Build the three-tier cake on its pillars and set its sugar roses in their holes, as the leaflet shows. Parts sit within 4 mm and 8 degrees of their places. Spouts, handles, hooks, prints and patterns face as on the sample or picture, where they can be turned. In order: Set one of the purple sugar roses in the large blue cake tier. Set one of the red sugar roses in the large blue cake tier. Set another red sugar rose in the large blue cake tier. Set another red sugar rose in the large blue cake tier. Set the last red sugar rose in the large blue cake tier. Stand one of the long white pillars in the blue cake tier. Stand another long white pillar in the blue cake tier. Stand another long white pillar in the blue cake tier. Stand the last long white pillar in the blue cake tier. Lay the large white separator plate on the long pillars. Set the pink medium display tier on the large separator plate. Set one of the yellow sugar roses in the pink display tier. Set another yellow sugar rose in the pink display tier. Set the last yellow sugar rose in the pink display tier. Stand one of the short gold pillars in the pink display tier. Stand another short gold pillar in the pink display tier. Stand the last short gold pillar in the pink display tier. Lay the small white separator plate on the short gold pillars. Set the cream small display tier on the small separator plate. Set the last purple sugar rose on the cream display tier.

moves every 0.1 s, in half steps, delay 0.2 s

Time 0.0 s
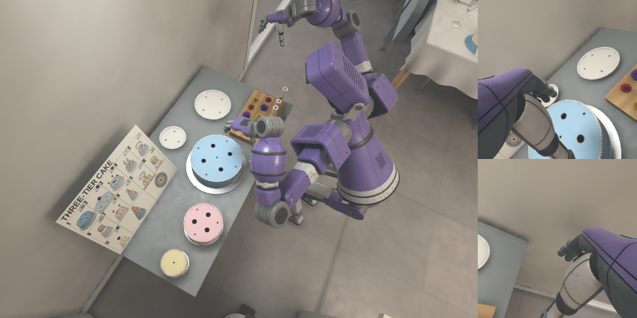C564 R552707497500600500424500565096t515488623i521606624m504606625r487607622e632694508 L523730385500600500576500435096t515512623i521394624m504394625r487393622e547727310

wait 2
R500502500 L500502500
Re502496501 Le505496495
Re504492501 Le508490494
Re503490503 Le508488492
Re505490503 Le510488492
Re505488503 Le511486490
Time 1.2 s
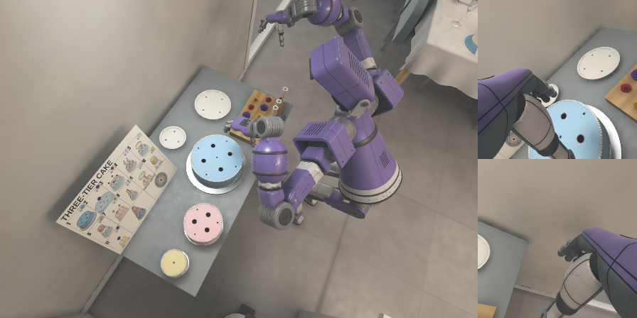C564 R552707497500600500424500565096t515488623i521606624m504606625r487607622e634691509 L523730385500600500576500435096t515512623i521394624m504394625r487393622e551723307

Re508482502 Le515478490
R500502500e508482502 Le515478490
Re507484504 Le515476490
Re507482504 Le515474490
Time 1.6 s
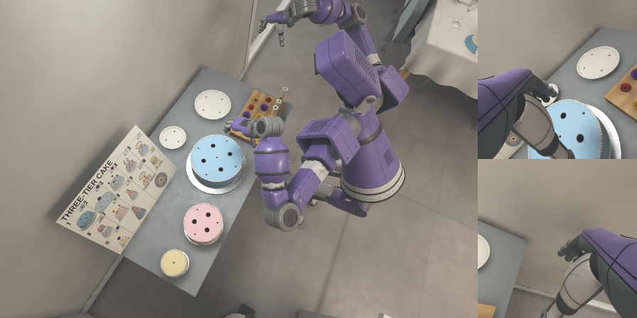C564 R552707497500600500424500565096t515488623i521606624m504606625r487607622e636686509 L523730385500600500576500435096t515512623i521394624m504394625r487393622e555717304

Re508478502 Le517470490
Re508478502 Le515470490
Re506482502 Le513474491
Re506484502 Le512478493
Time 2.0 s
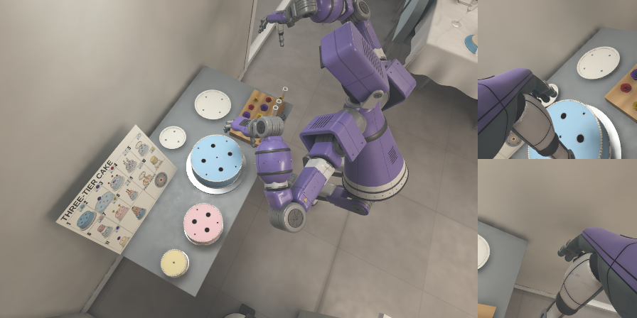C564 R552707497500600500424500565096t515488623i521606624m504606625r487607622e638681510 L523730385500600500576500435096t515512623i521394624m504394625r487393622e558711302

Re506482502 Le512476493
Re506480502 Le512470493
Re506478502 Le512466493
Re506476500 Le512462493
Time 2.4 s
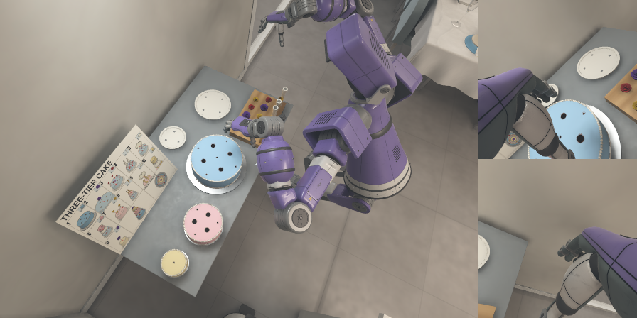C564 R552707497500600500424500565096t515488623i521606624m504606625r487607622e639677510 L523730385500600500576500435096t515512623i521394624m504394625r487393622e560705300

Re506476500 Le510464492
Re504480499 Le507470496
Re504482499 Le507474496
R500498500e504478499 Le507466496
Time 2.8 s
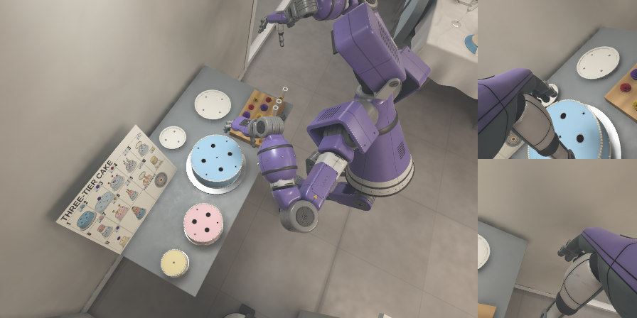C564 R552707497500600500424500565096t515488623i521606624m504606625r487607622e640673510 L523731385500600500576500435096t515512623i521394624m504394625r487393622e562699299

Re507474498 Le508458494
Re507474498 L500500500e505460495
R500500500e505480497 Le502468499
Re503486497 Le501476498
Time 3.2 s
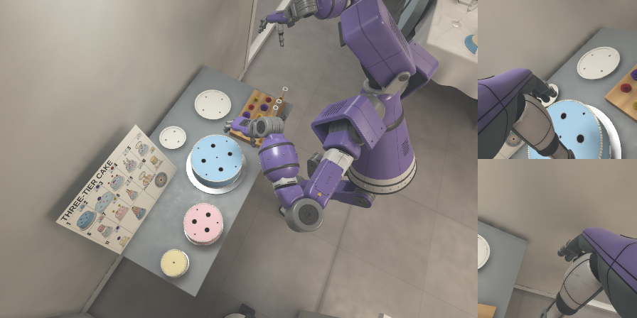C564 R552707497500600500424500565096t515488623i521606624m504606625r487607622e641669510 L523730385500600500576500435096t515512623i521394624m504394625r487393622e564692298

R500496500e503488497 L500498500e501480498
Re502490499 L500496500e500486500
Le500490500
hold
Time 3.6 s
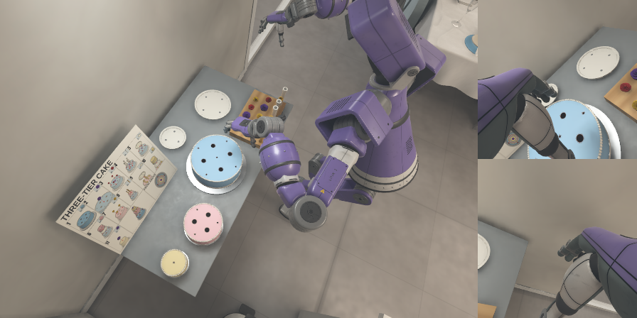C564 R552707497500600500424500565096t515488623i521606624m504606625r487607622e642665509 L523731385500600500576500435096t515512623i521394624m504394625r487393622e564686297

hold
hold
hold
hold
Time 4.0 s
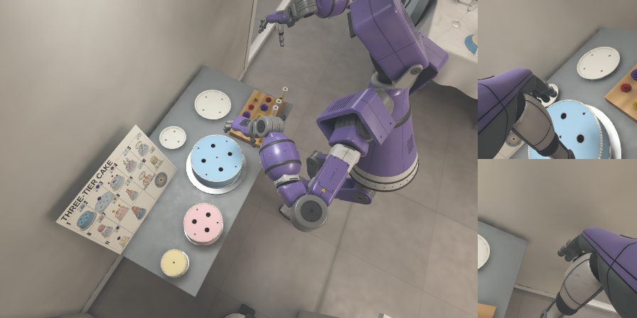C564 R552707497500600500424500565096t515488623i521606624m504606625r487607622e642664509 L523730385500600500576500435096t515512623i521394624m504394625r487393622e564685297

B499502503
B498507509
B497512517
B496517525
B494522532
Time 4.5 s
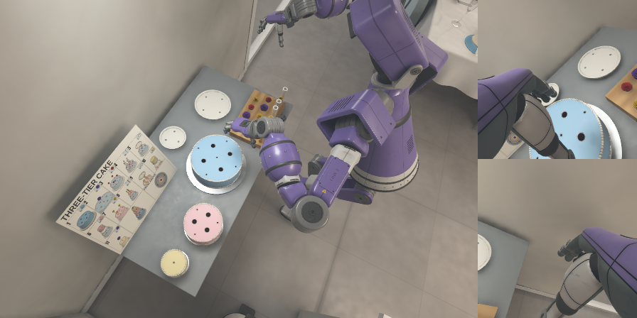C564 R550707494500600500423500564096t515488623i521606624m504606625r487607622e638664506 L522730382500600500577500436096t515512623i521394624m504394625r487393622e565685293

B492527538
B491530544
B491533547
B490534549
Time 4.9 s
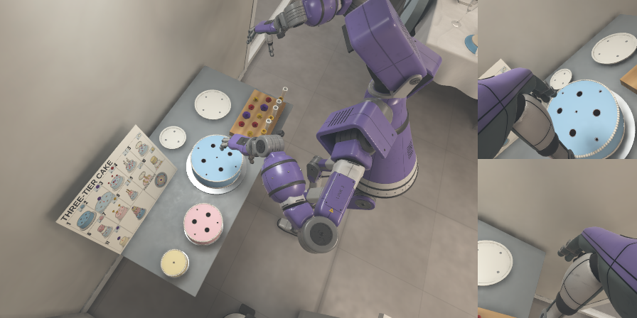C564 R535707474500600500417500556096t515488623i521606624m504606625r487607622e620664494 L519730359500600500583500444096t515512623i521394624m504394625r487393622e572685273

B489535551
B489536553
B490535551
B490533548
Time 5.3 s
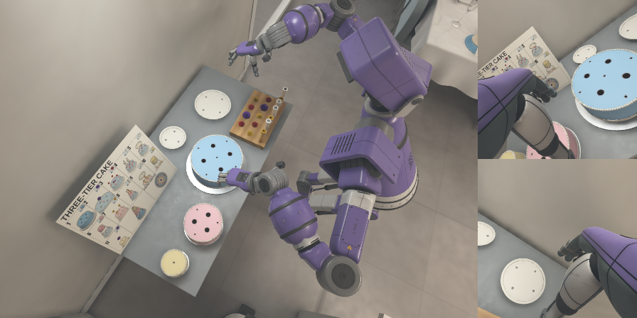C564 R518707441500600500409500542096t515488623i521606624m504606625r487607622e598664473 L519730325500600500591500458096t515512623i521394624m504394625r487393622e585685248

B491531544
B492528541
B493524535
B494520529
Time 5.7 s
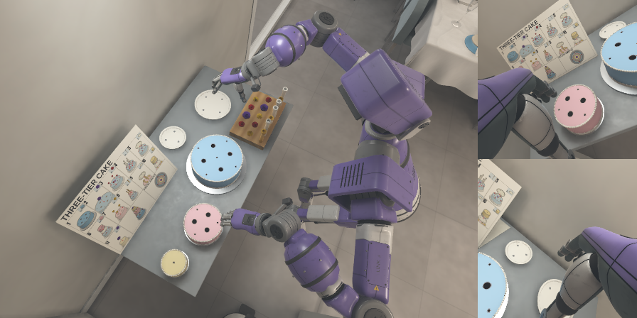C564 R506707407500600500404500529096t515488623i521606624m504606625r487607622e581664453 L524730293500600500596500471096t515512623i521394624m504394625r487393622e599685228

B496516522
B498510514
B499504507
hold
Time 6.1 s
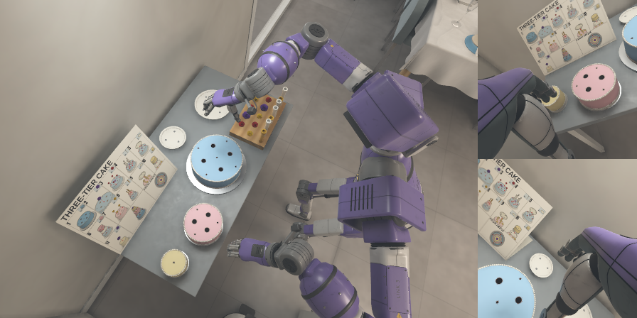C564 R502706388500600500402500521096t515488623i521606624m504606625r487607622e574664441 L529730276500600500598500479096t515512623i521394624m504394625r487393622e608685218

hold
hold
hold
hold
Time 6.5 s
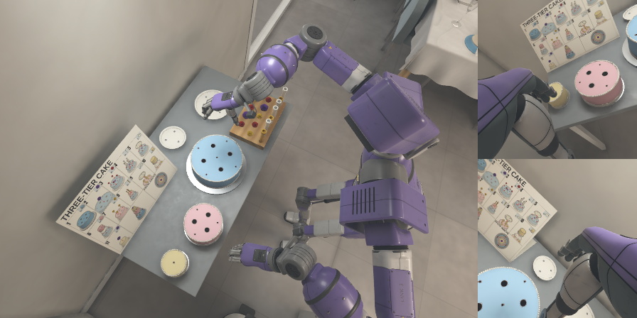C564 R502707387500600500402500520096t515488623i521606624m504606625r487607622e574664441 L529730275500600500598500479096t515512623i521394624m504394625r487393622e608685218

hold
Ri501500500m501500500r500484501
Ri502500500r500456492
Ri502500500m502500500r502438465
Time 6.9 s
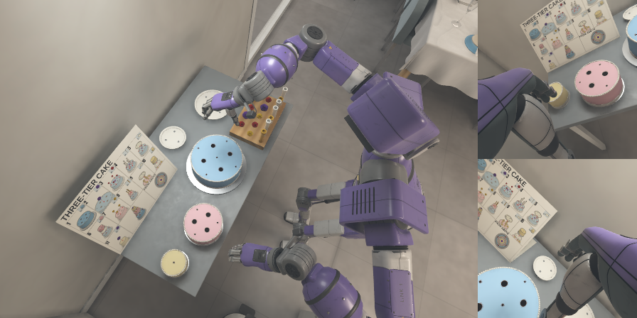C564 R502707387500600500402500520096t515488623i521606624m504606625r487607622e574664441 L529730275500600500598500479096t515512623i521394624m504394625r487393622e608685218

Rr503453448
Rr502479458
hold
Rr500500492
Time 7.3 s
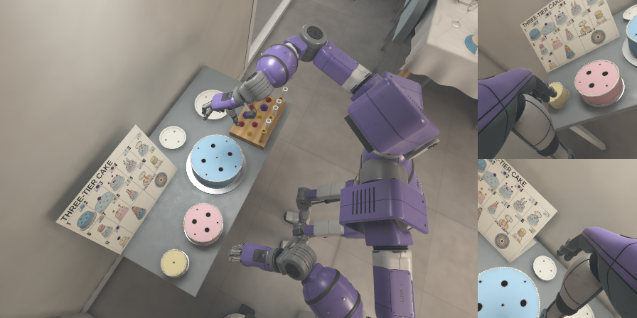C564 R502707387500600500402500520096t515488623i523606624m506606625r489543589e574664441 L529730275500600500598500479096t515512623i521394624m504394625r487393622e608685218

Rr500501496
R501500498498500499500
R503504490492502498500
R506508479483504495500
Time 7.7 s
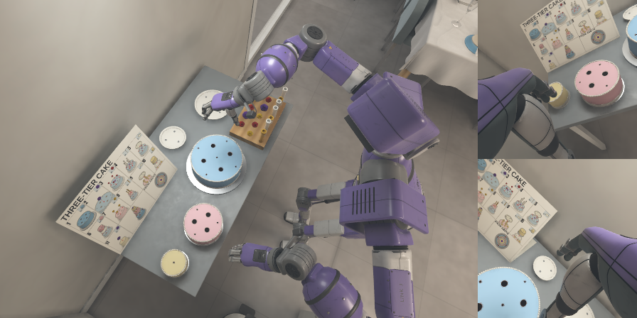C564 R502707387500600500402500520096t515488623i523606624m506606625r490540567e574664441 L529730275500600500598500479096t515512623i521394624m504394625r487393622e608685218

R511512466473506493500
R514512454464510488500
R519510443452512485500
R522506433443516481500
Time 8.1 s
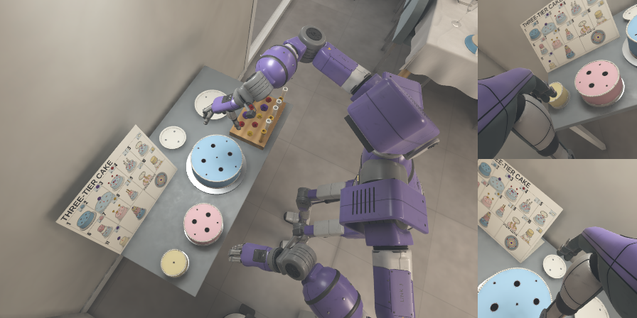C564 R503708381504599485403507523096t515488623i523606624m506606625r490540566e574667441 L529730275500600500598500479096t515512623i521394624m504394625r487393622e608685218

R525500428436520475500
R529488423426524468500
R528472425419528462500
R525456428412534451500
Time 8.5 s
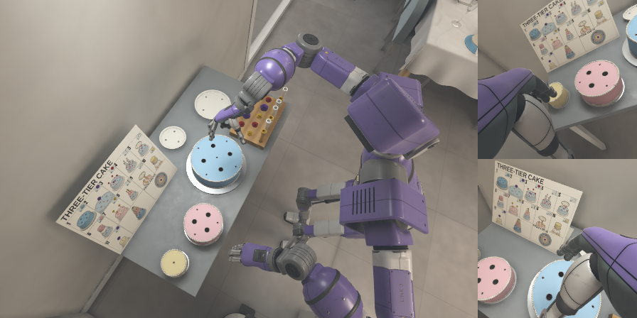C564 R509708364514581443410535527096t515488623i523606624m506606625r490540566e574676442 L529730275500600500598500479096t515512623i521394624m504394625r487393622e608685218

R520440441408536442500
R511424458402538432500
R500414484398538423500e524572504
R489408511393538413500e531578502
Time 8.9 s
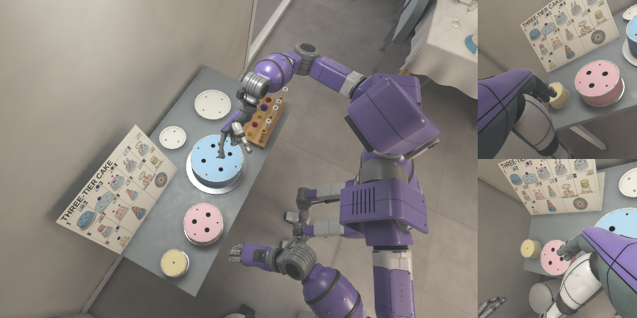C564 R514698349515530406433573513096t515488623i523606624m506606625r490540566e576685443 L529730275500600500598500479096t515512623i521394624m504394625r487393622e608685218

R474408545389536404500e538578504
R462414579385530397500e545574504
R454436610383524394500e549572501
R448458639380518393500e556570500
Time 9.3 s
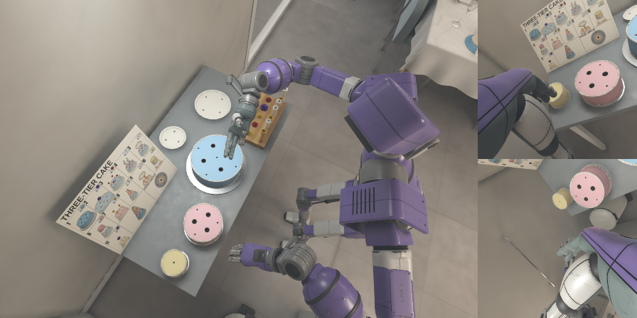C564 R509672354473448419492585448096t515488623i523606624m506606625r490540566e584704444 L529730275500600500598500479096t515512623i521394624m504394625r487393622e608685218

R450488663373510394500
R456518679368504396500
R467540677364502404500
R472544633375504417500
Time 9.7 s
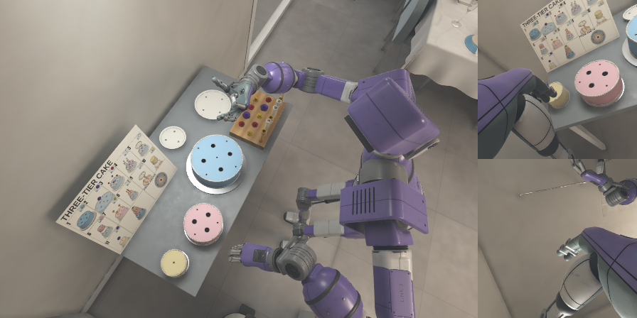C564 R496666387418447480523500403096t515488623i523606624m506606625r490540566e597717445 L529730275500600500598500479096t515512623i521394624m504394625r487393622e608685218

R479532554408508440500
R483522495438510454500
R489522470451508458500
R497528464454506457500e486516476
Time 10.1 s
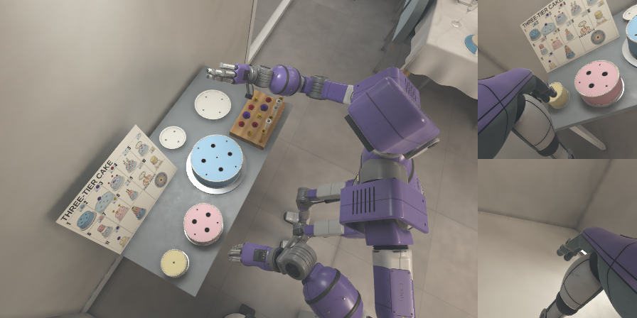C564 R490675410400496508497424436096t515488623i523606624m506606625r490540566e603725441 L529730275500600500598500479096t515512623i521394624m504394625r487393622e608685218

R506534469458506458500e489512478
R511546489461510454500
R512570532466518448500e509508496
R518592586474526441500e525504513
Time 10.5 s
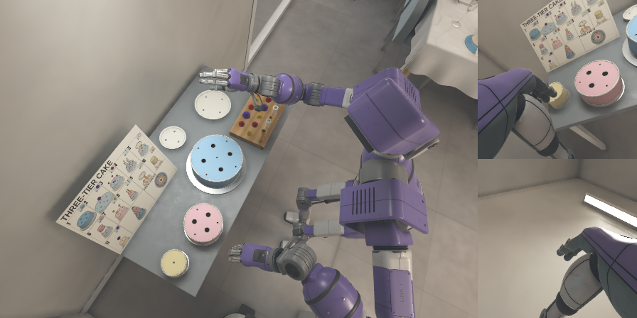C564 R490683404406532508467412465096t515488623i523606624m506606625r490540566e601728437 L529730275500600500598500479096t515512623i521394624m504394625r487393622e608684218

R533602617477528438500e537498524
R550600615482526437500e540494529
R564594602483522440500e538492527
R569580581486516444500e535492524
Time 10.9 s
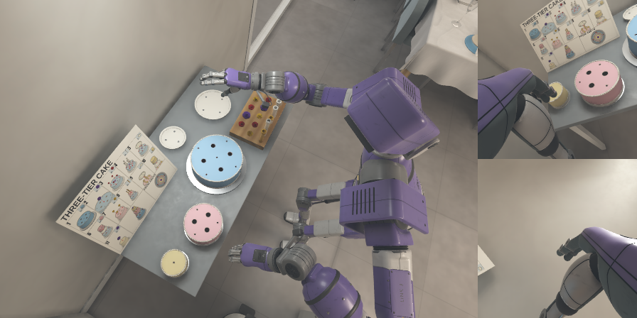C564 R497705422431571513428431492096t515488623i523606624m506606625r490540566e608728441 L529730275500600500598500479096t515512623i521394624m504394625r487393622e608685218

R575568568487512447500e532490521
R577554554488510453500e528490520
R574544541488506460500e524490517
R568534531489504464500e521490516
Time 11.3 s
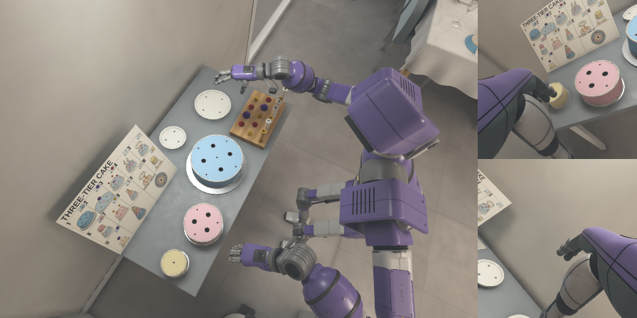C564 R511721437461592511408461506096t515488623i523606624m506606625r490540566e614726444 L529730275500600500598500479096t515512623i521394624m504394625r487393622e608685218

R560522524492502469500e517488513
R551518520493502473500e514490510
R541512515495500480500e510492509
R532508511496500484500e509494506
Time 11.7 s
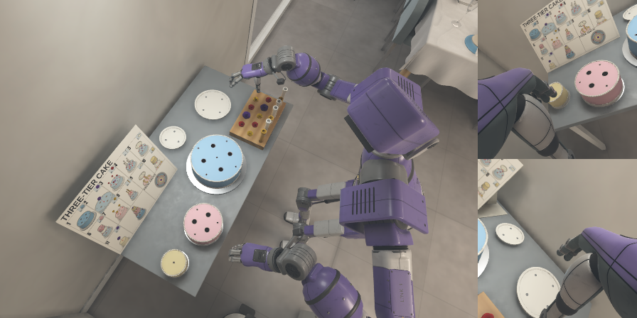C564 R529729445490599503401489511096t515488623i523606624m506606625r490540566e620724448 L529730275500600500598500479096t515512623i521394624m504394625r487393622e608684218

R521504508497500489500e503496505
R509502505
hold
hold
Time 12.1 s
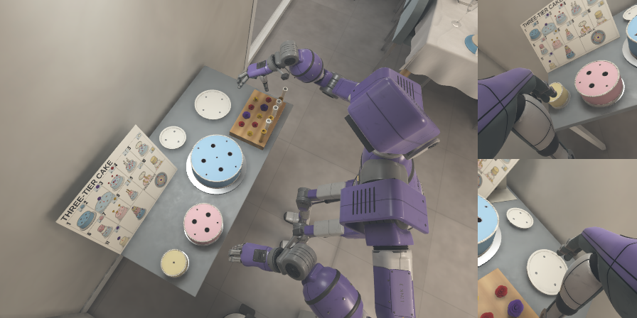C564 R535731447499600500401499511096t515488623i523606624m506606625r490540566e621723449 L529730275500600500598500479096t515512623i521394624m504394625r487393622e608685218

hold
R500522500t500502501i500495501m500498500
R500546500t500507501i500489501m500492500
R500574500t500511501i501486501m500488500
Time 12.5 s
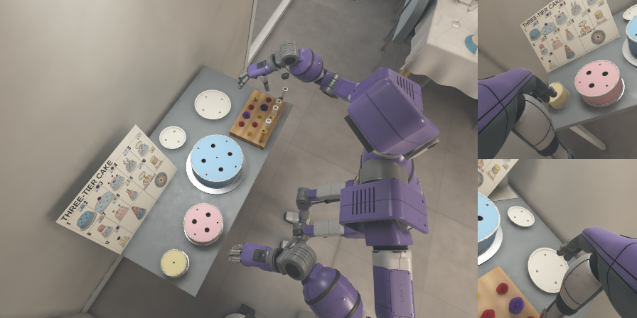C564 R536733447500600500401500511096t515488623i523604625m506606625r490540566e622724449 L529730275500600500598500479096t515512623i521394624m504394625r487393622e608685218

R501596498t500513501i501489500m500488500
R501606498t500505500i500496500m500495500
R500604500t500505500i500498500m500495500
R500606500t500504500i500498500m500498500
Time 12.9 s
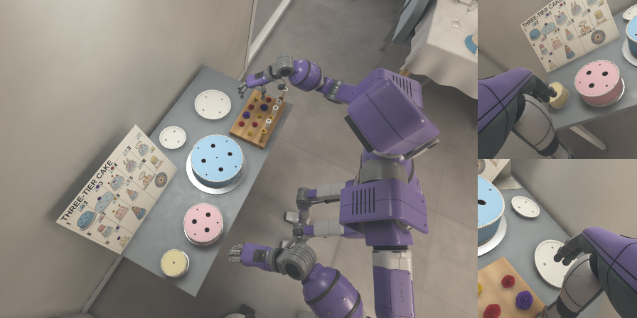C564 R536752447500600500401500511075t515501625i524590625m506593625r490540566e629730444 L529730275500600500598500479096t515512623i521394624m504394625r487393622e608685218

R500602500t500516500i499492500m500492499r500500498
R500578500t500502500i500499500m500499500r501500500
R500552500i500502500m500499500r501500500
R501528498r500500501
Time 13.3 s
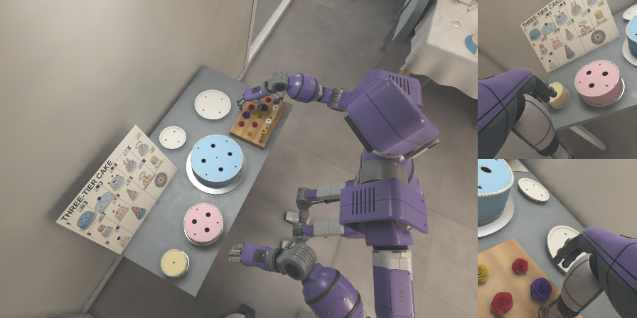C564 R535772447500600500401500511060t515511625i523585626m506587625r490540565e632735438 L529730275500600500598500479096t515512623i521394624m504394625r487393622e608685218

Rt500497500
hold
hold
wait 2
R499498502
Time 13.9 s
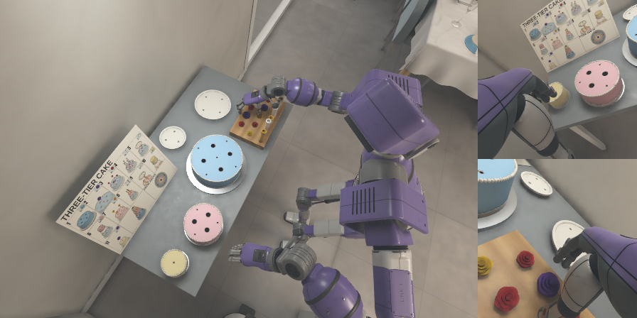C564 R536776447500600500401500511069t515505625i524589626m506589625r490540566e633736437 L529730275500600500598500479096t515512623i521394624m504394625r487393622e608685218

hold
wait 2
R495518503t500505500i500495500m500494500
R491534504t500511500i500489500m500489500
R491536502t500511500i500489500m500488500
